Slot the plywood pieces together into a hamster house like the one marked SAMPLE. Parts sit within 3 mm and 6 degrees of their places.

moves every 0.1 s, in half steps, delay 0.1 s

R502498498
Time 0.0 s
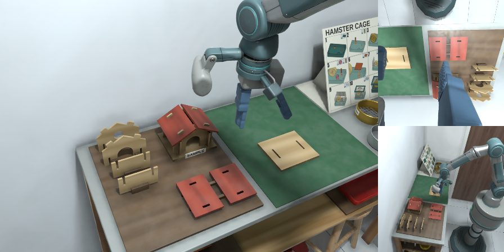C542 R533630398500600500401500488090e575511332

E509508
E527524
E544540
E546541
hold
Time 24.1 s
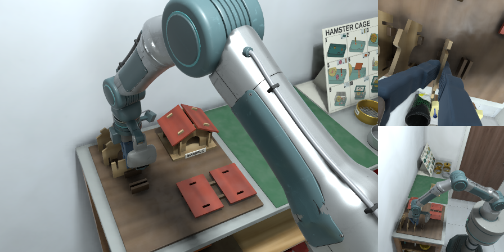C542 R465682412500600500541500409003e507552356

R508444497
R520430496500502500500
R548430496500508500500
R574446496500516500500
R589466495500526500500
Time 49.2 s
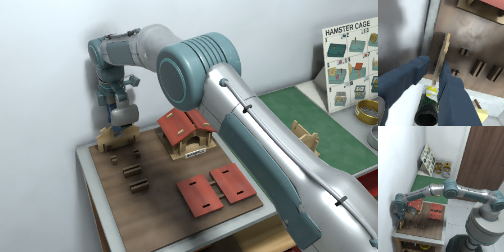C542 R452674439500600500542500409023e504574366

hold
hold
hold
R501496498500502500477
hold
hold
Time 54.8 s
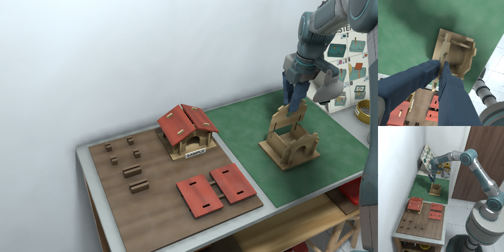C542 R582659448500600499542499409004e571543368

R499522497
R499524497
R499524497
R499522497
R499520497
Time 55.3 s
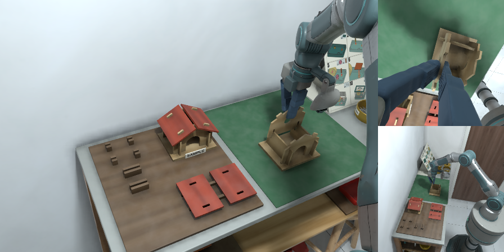C542 R582666448500600499542499409004e571547371

R499518497
R497522496
R497526496
R498526499
R498522499
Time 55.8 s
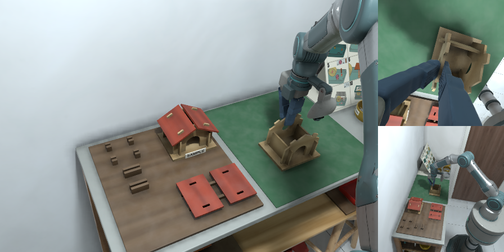C542 R582673448500600499542499409004e572551373

R499512497
hold
R499500497
hold
R499500497501500498510
R499498497501500498508
hold
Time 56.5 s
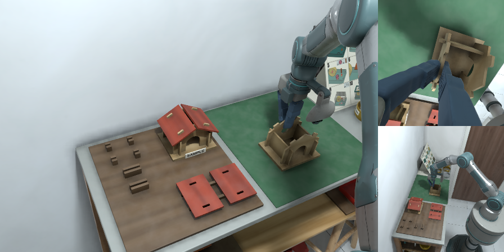C542 R582675448501600500542499409004e572552374

R499496497500500500500
hold
hold
hold
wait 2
R499484497500500500540
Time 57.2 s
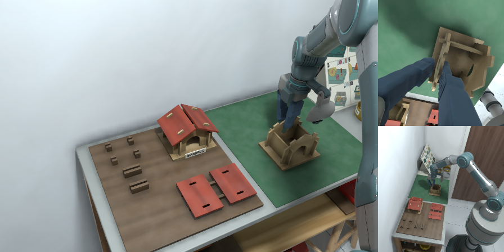C542 R582675448500600499542499409014e572552374

R499466493500500500540
R497446488500500500540
R490434480500504500540
R472444465497514501540
R455464453496524500530
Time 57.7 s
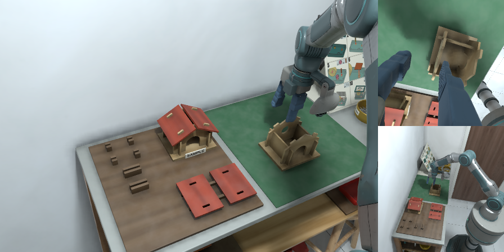C542 R581663445500600500540500408064e570542368

R451484451493532501500
R452494455493536502500
R458502459493538502500
R457506460493538503500
R457508462494538503500
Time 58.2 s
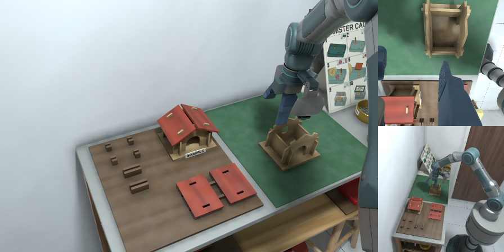C542 R569661433498600495510495401090e565536363

R458510461494538504500
R458512462492538504500
R459512461492538503500
R460512464494538503500
R458512462495538503500
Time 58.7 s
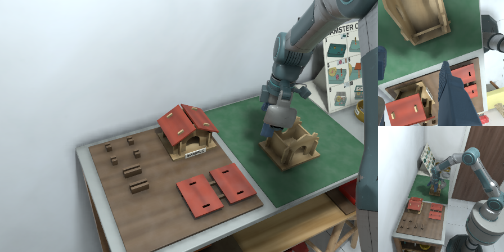C542 R557665424493599490474488404090e561534362

R457512463493538504500
R458514463493538503500
R460514464495538503500
R460514463495538503500
R459514465495538503500
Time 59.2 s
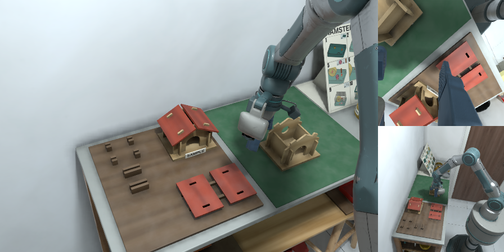C542 R546669415487598489442483420090e557533361

R459516464492538503500
R459516464493538504500
R459518464494538503500
R456520462495536503500
R454522461495532504500
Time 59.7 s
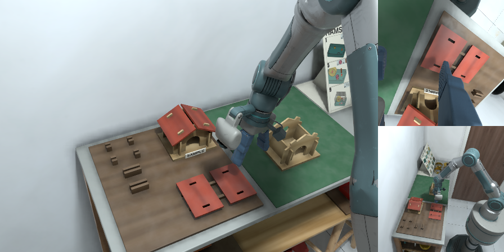C542 R535674406480597489418477447090e553533360

R457526462496522502500
R463526467499512502500
R477522478499506502500
R490516489
R498508495
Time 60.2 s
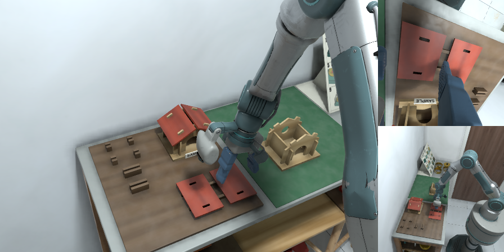C542 R526681398477597490412475460090e548535362

hold
hold
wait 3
R503498499
hold
hold
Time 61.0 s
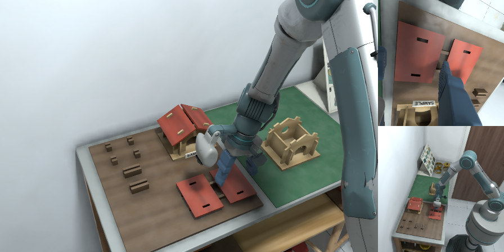C542 R526682398477597489412475460090e548535362

hold
R499510497501500498500
R497522497
R496528498
R498526499
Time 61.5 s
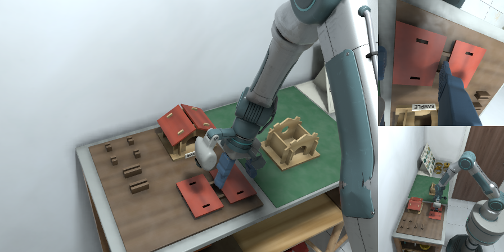C542 R526686398478597490412475460090e547538364

R501520498
R501510498
hold
R501500498
hold
hold
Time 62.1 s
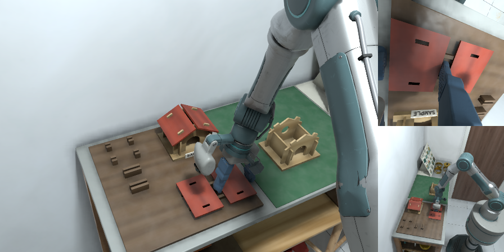C542 R526690398478597490412475460090e547541366

R501496498502500501460
R501496498502500501460
R501498498500500500460
R501498498500500500460
R499498497500500500490
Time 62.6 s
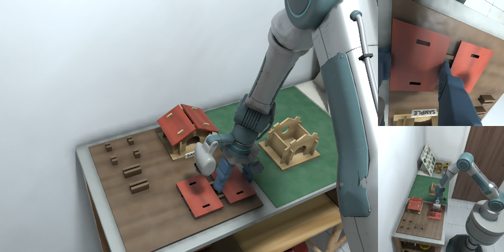C542 R526689398478597490412475460082e547540366

R499498497500500500490
R501498498500500500490
hold
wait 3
R499486497
R503472499
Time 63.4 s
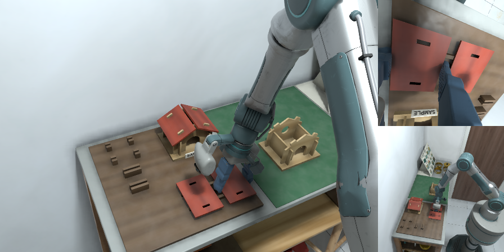C542 R526689398477597490412475460082e547540365

R511456505501500498500
R524446515502500496500
R546446534506498487500
R569454551511498476500
R582464562512500468500
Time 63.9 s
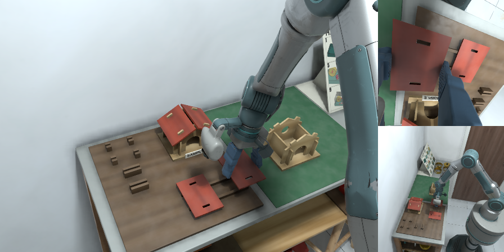C542 R533678403483598493411482459082e550533360

R586472567513500467500
R586478566516500466500
R586480567516498466500
R580484561515498467500
R571490556513500473500
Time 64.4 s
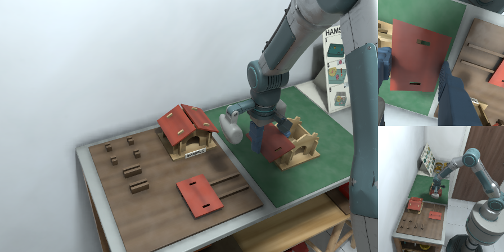C542 R555671421512599506410513458082e553532359

R556500544509500480500
R540508532505500489500
R522512519504500495500
R510512507
R503508499501500498500
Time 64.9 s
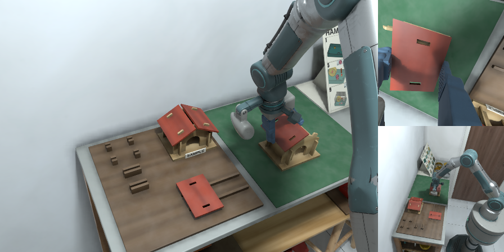C542 R567673430524597511412526459082e555537364

hold
hold
hold
R501500498
R502506501
R504508502
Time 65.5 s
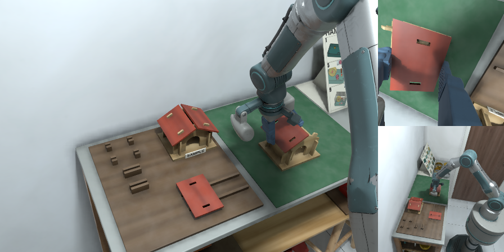C542 R567674430524596511413527459082e555537364

R504506500
R504504500502500501500
R503504499
hold
hold
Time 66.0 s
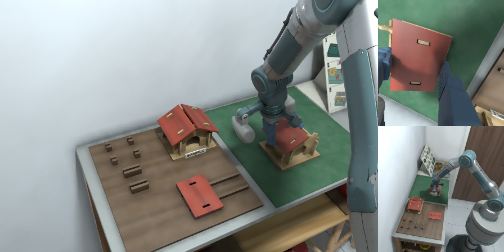C542 R568676431524596512413526459082e556539366

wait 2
R503502499
R506506501
R506508501
R504506500
hold
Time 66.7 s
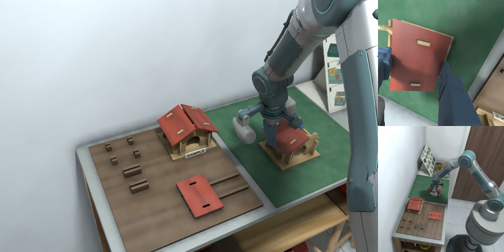C542 R569678431524596512413526459082e556540366

hold
hold
R499498497500500500510
hold
hold
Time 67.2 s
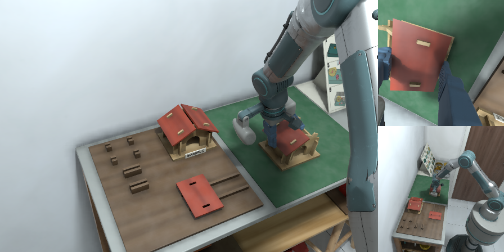C542 R569678431524596512413527459083e556540367

hold
hold
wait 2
R494486495
R485474491
R468456483
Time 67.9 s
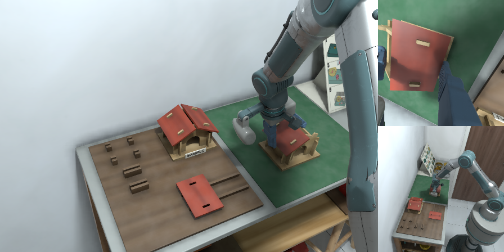C542 R569678431524596512413527459090e556540366

R453448473499500502500
R435456460497500507500
R421474447494500513500
R412494438491500518500
R409508435489500524500
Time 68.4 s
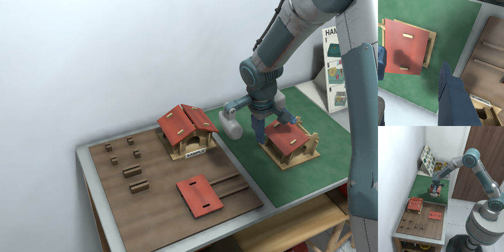C542 R554668423519598510412522459090e550530358

R409516435486500524500
R409518435488500525500
R410518433488502525500
R410516433488502525500
R409516434488500525500
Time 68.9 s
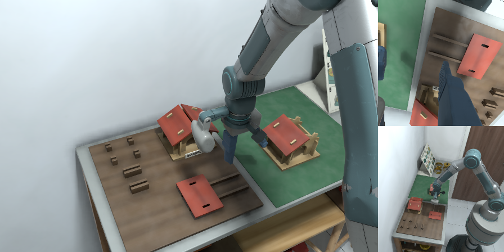C542 R528672405497600499409497459090e542528354

R411518435488500525500
R418520440489500524500
R429522448492500518500
R446524460494500513500
R462526472
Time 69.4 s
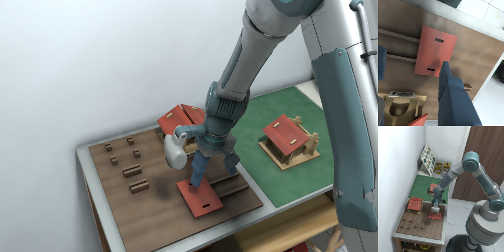C542 R506678389480597491411478459090e534531354

R480524486
R492518494
R499508497
hold
hold
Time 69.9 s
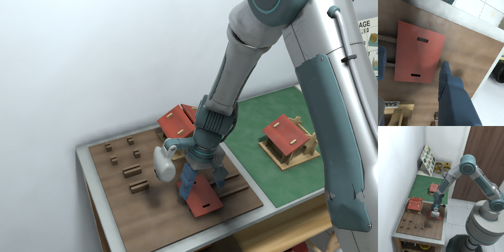C542 R502683387478597490412476460090e531534356

hold
hold
R501510498
R499520497499500502500
R499526497
R501524498
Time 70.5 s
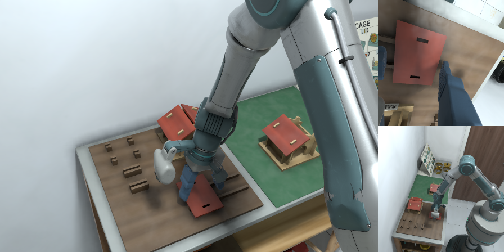C542 R502686387477597490412475460090e531537358

R503518499
R503512497
hold
hold
hold
